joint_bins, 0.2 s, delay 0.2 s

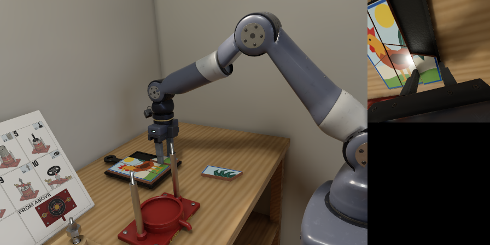R joints -6 51 62 6 67 0, 617 81 40, -1 9 -100, 8 -99 -9, 47. Torso joints 471. Base. Camera 56 717 476, 56 -75 -35, -82 -57 -8

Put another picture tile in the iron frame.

128 128 128 128 128 128 136 128 128 128 128
